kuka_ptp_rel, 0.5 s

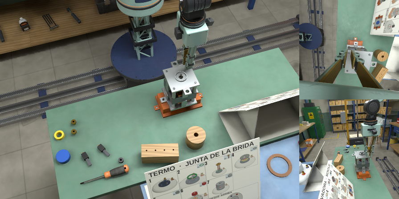R joints 0 38 109 0 33 93, 760 -1 221, 0 0 -100, 100 -5 0, 15. Torso joints 235. Base. Camera 1534 -377 1286, -52 14 -85, 30 95 -3

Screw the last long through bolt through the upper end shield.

PTP_REL {A1 -0.02, A2 -0.01, A3 0.01, A4 -0.04, A5 0.00, A6 -44.49}
